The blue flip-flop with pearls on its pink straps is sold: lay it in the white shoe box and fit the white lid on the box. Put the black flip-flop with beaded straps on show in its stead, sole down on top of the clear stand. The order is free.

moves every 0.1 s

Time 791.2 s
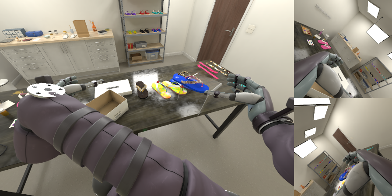C544 R561560326446517583583492555114t515476637i521609641m504609641r487610636l472611618e542547181 L442563337533518593594487469114t515524637i521391641m504391641r487390636l472389618e531568245

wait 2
L499499501
L498498502500501500500
L498495503
L497493503500502501500e493492502
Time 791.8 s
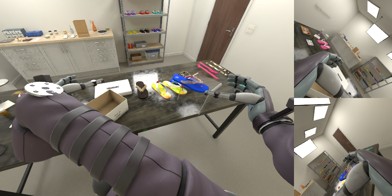C544 R561560326446517583583492555114t515476637i521609641m504609641r487610636l472611618e542547181 L441562337533518593594487469114t515524637i521391641m504391641r487390636l472389618e530567245

L496491504500503501500e491489503
L494489505500504501500e488485504
R499499501 L492487507500504501500e485482504
L491485508500505501500e482480505
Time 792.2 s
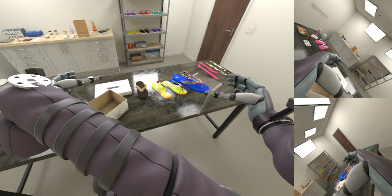C544 R561560326446517583583492555114t515476637i521609641m504609641r487610636l472611618e542547181 L440558339537518591593488465114t515524637i521391641m504391641r487390636l472389618e527563246

L490484510500505502500e479479505
L488482511500506502500e477477506
L486482512500507503500e473475507
L483481512500507503500e470474509
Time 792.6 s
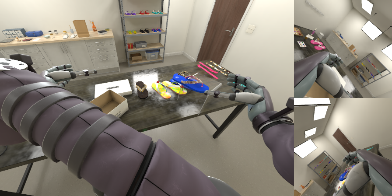C544 R561560326446517583583492555114t515476637i521609641m504609641r487610636l472611618e542547181 L437554341542519589591490460114t515524637i521391641m504391641r487390636l472389618e520556248

L481480513501508503500e467473510
L478479515501508503500e464473511
L476480516501509503500e460472513
L474481517501509504500e457473514
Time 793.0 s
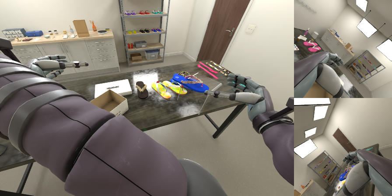C544 R561559326446517583583492555114t515476637i521609641m504609641r487610636l472611618e542547181 L430547346550521584587493451114t515524637i521391641m504391641r487390636l472389618e510548251

L473484519500510505500e453474514
L476490521499513505500
L486500523495518505500e442478505
L502512521490523505500e442483496
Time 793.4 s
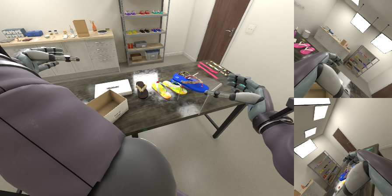C544 R561559326446517583583492555114t515476637i521609641m504609641r487610636l472611618e542547181 L424545352561526575578496438114t515524637i521391641m504391640r487390636l472389618e494540255

L517520518486526506500e445489489
L527525513484528508500e449493486
L532526510484528509500e451496486
R501500500 L533526507484528511500e452498489
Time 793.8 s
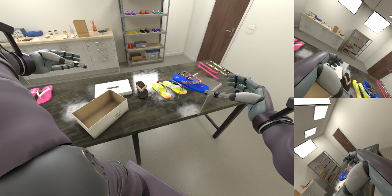C544 R561560326446517583583492555114t515476637i521609641m504609641r487610636l472611618e542547181 L433553355577542549558489419114t515524637i521391641m504391640r487390636l472389618e478537251

L533524505484528512500e452499492
L532522504485529514500e452500496
L530519504486529516500e452501501
L529517504488529517500e453502505
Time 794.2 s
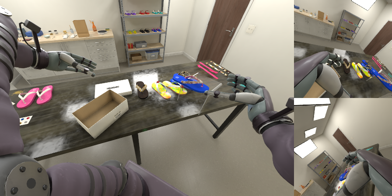C544 R561560326446517583583492555114t515476637i521609641m504609641r487610636l472611618e542547181 L442560354580557520536483408114t515524637i521391641m504391640r487390636l472389618e463537249

L527515505489528518500e455503509
L525512508491526519500e458503514
L524512514493524519500e460503521
L524512523495522517500e462503528
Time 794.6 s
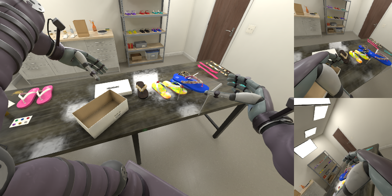C544 R561560326446517583583492555114t515476637i521609641m504609641r487610636l472611618e542547181 L450566356567574489510476403114t515524637i521391641m504391640r487390636l472389618e449537253

L526514531497520515500e466503536
L529515537498519514500e471502541
L535514540500518514500e477502545
L541513540501517514500e484502546
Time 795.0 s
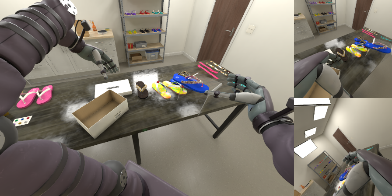C544 R561560326446517583583492555114t515476637i521609641m504609641r487610636l472611618e542547181 L457571366551582474494474404114t515524637i521391641m504391640r487390636l472389618e439538265

L547511539502517514500e491502546
L552509537504516514500e498502545
L557507534505517514500e504502544
L562505531507516514500e510501541
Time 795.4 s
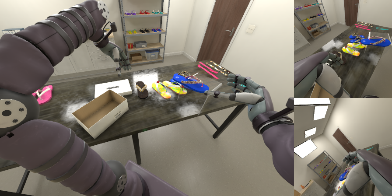C544 R561560326446517583583492555114t515476637i521609641m504609641r487610636l472611618e542547181 L470574376535589470482475405114t515524637i521391641m504391640r487390636l472389618e437539279

L565502527508516514500e515501538
L568500522509516514500
L570497518510516513500
L571495513511515512500
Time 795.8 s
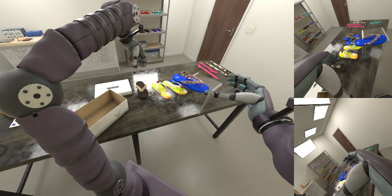C544 R561560326446517583583492555114t515476637i521609641m504609641r487610636l472611618e542547181 L492575385513596474467480408114t515524637i521391641m504391640r487390636l472389618e443539291

L571494509511515511500
L570493504512514511500e529499519
L569492500512514510500e531498515
L568490496512513509500
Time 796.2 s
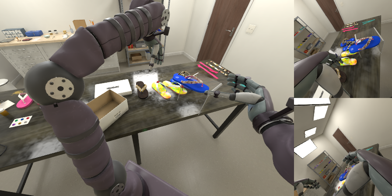C544 R561560326446517583583492555114t515476637i521609641m504609641r487610636l472611618e542547181 L510574388500599483457485411114t515524637i521391641m504391640r487390636l472389618e451539297

L565489493512512508500
L561490490511511507500
L557490488511511507500
L553490487511510506500e527499501
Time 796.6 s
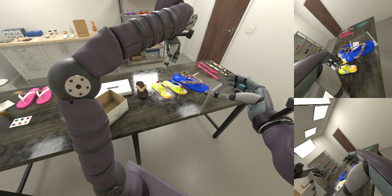C544 R561560326446517583583492555114t515476637i521609641m504609641r487610636l472611618e542547181 L530570386489599497446492416114t515524637i521391641m504391640r487390636l472389618e460538300

L549490486510510505500e525499499
L544490486509508504500e523499497
L538491486508507503500
L533492487507506503500
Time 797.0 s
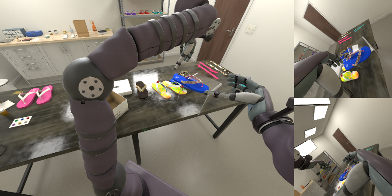C544 R561560326446517583583492555114t515476637i521609641m504609641r487610636l472611618e542547181 L544568383485598508439497421114t515524637i521391641m504391640r487390636l472389618e467538300

L527494488506505502500
L521495490505504502500
L516496492504503501500
L510497494502502501500
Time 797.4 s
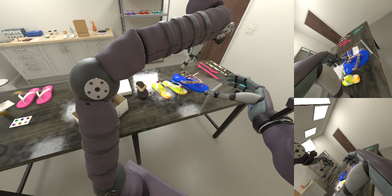C544 R561560326446517583583492555114t515476637i521609641m504609641r487610636l472611618e542547181 L551566380483598514436500424114t515524637i521391641m504391640r487390636l472389618e471538299

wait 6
L499499499
hold
hold
L507505509
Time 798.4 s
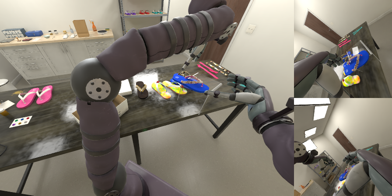C544 R561560326446517583583492555114t515476637i521609641m504609641r487610636l472611618e542547181 L552566380483597514435500424114t515524637i521391641m504391640r487390636l472389618e472538299

L516511520
L527519533
L534524542501501500500
L538527548
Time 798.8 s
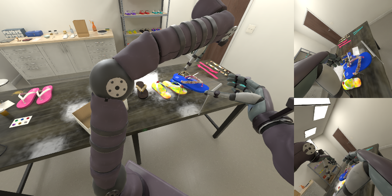C544 R561560326446517583583492555114t515476637i521609641m504609641r487610636l472611618e542547181 L558570388483597514435499424114t515524637i521391641m504391640r487390636l472389618e481541304

L540529551
L540532550
L536535546
L527541535
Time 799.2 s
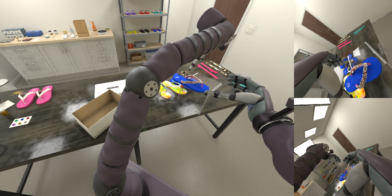C544 R561560326446517583583492555114t515476637i521609641m504609641r487610636l472611618e542547180 L569578401483597515434499425114t515524637i521391641m504391640r487390636l472389618e497551315

L518545523
L509544512
L503540505
L500528502
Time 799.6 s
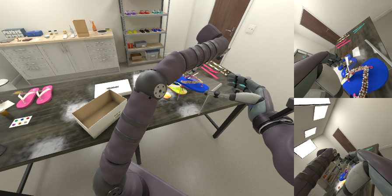C544 R561557324447517583584492554114t515476637i521609641m504609641r487610636l472611618e540544179 L576590407483597515433500425114t515524637i521391641m504391640r487390636l472389618e501552317

L499516500
hold
hold
hold
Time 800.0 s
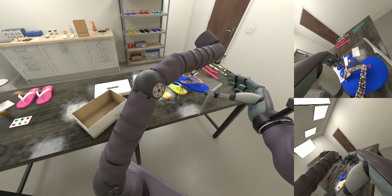C544 R561557324447517583584492554114t515476637i521609641m504609641r487610636l472611618e540544179 L576595407483597515433500425114t515524637i521391641m504391640r487390636l472389618e500552317

hold
L498509498
L497520497
L495529498
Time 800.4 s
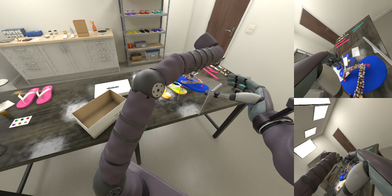C544 R561557324447517583584492554114t515476637i521609641m504609641r487610636l472611618e540544179 L576598407483597515433500425114t515524637i521391641m504391640r487390636l472389618e500551317

L495533499
L495533501
L495530501
L496525501
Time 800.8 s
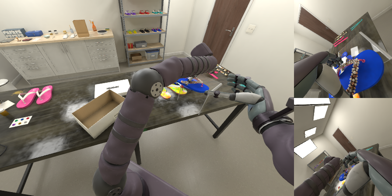C544 R561557324447517583584492554114t515476637i521609641m504609641r487610636l472611618e540544179 L575608407483597515433500425114t515524637i521391641m504391640r487390636l472389618e498550316

L496520501
L497513500
hold
hold
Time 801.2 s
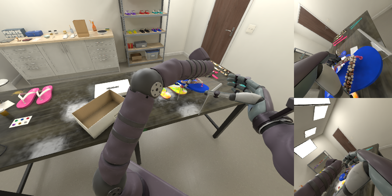C544 R561560326446517583583492555114t515476637i521609641m504609641r487610636l472611618e542547180 L573616410483597515434500425114t515524637i521391641m504391640r487390636l472389618e498554318

L499500499
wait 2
L499501500t500490502i500512500m500512500r500512500l501509503
L499502500t500489502l501510503
Lt500488501i500511500m500512500r500512500l500512501
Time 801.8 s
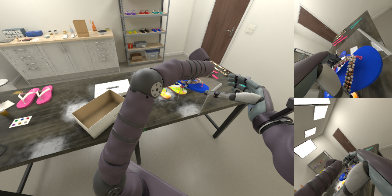C544 R561560326446517583583492555114t515476637i521609641m504609641r487610636l472611618e542547180 L573616410483597515434500425100t515516639i521401641m504400641r487399636l473397621e498554318

Lt500489501i500512500m500512500r500499500l500511500
L499500499t500501500i500512500m500512500l500510499
L499498499i500506500m500512500l500511500
L499491499t499495501i500501500m500499500r500501500l500502500
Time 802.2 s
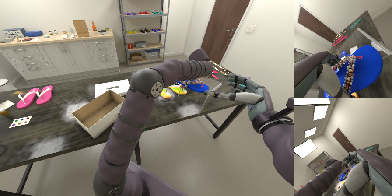C544 R561560326446517583583492555114t515476637i521609641m504609641r487610636l472611618e542547180 L573617410483597515434500425089t516514639i521409641m504412641r487399636l473412621e498554318

L499481499t500484502i500502500m500498500
L499470499t500476502i500504500m500499499r500502500
L500466498t500483501i500509500m500504499r500502500
L499473498t500488501i499512500m500508499r500504500l500501500
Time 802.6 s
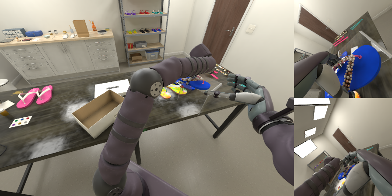C544 R561560326446517583583492555114t515476637i521609641m504609641r487610636l472611618e542547180 L573610410483597515434500425079t516502640i521407641m504408641r487399636l473410621e498553318

L499483499
Lr500504500
Li500510499r500504500
Lt500488500i500511499m500507499l500502500
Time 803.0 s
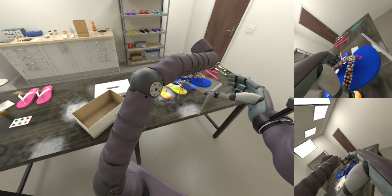C544 R561560326446517583583492555114t515476637i521609641m504609641r487610636l472611618e542547180 L573606410483597515434500425076t515502640i521410641m504412641r487404636l473411621e498553318

hold
L497498499500499500500t500487500i500511499r500503500l500503500
L486496496500496500500
L472494493500491500500t500487500i500511499m500507499l500503500
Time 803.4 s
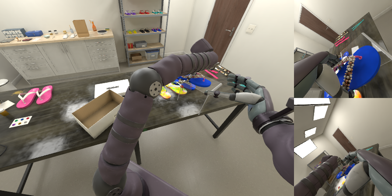C544 R561557324447517583584492554114t515476637i521609641m504609641r487610636l472611618e540544179 L573603408483597515434500425071t515500640i521413641m504414641r487406636l473414621e497550316

L455494490500486499500r500503500
L442496488500483500500
L433499486500480500500
L430502485500479500500t500488500r500502500
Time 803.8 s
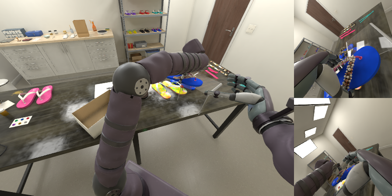C544 R561560326446517583583492555114t515476637i521609641m504609641r487610636l472611618e542547180 L554605406481597512451501413068t515499640i521414640m504416640r487409636l473416621e488546311

L428505485500478500500
L427508485500478500500t500487500i499511499m500506499r500502500l500502500
L427510484499477500500
L427512484499477500500
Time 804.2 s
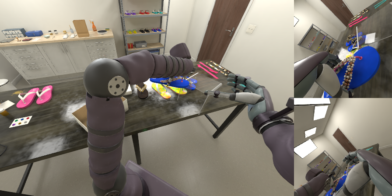C544 R561560326446517583583492555114t515476637i521609641m504609641r487610636l472611618e542547181 L532607401479598507473501404066t515498640i521416641m504417640r487411636l473417621e475540303

L427512484499477500500t500486499r500502500l500502500
L427512485500478501500
L428512485500478501500
L428512485500478501500m501505499r500502500
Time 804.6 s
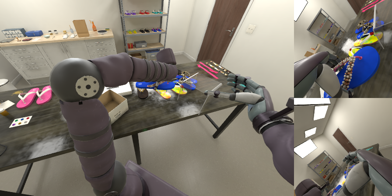C544 R561560326446517583583492555114t515476637i521609641m504609641r487610636l472611618e542547181 L510611396478598501497501400065t516497640i521416640m504418640r487412636l473418621e463538299

L428512485500478500500
L428511484500478500500
L427512484499478500500
L428511484499478501500
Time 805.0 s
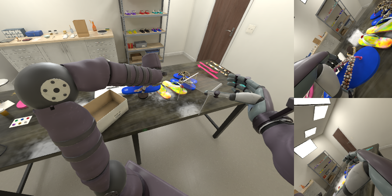C544 R561560326446517583583492555114t515476637i521609641m504609641r487610636l472611618e542547181 L487615391479598496521500402064t516497640i521417640m504418640r487413636l473418621e449538295

L427512485499477501500
L428512485500477501500
L428512485500478500500t499488500i500509499r500502500
L428512485500478500500
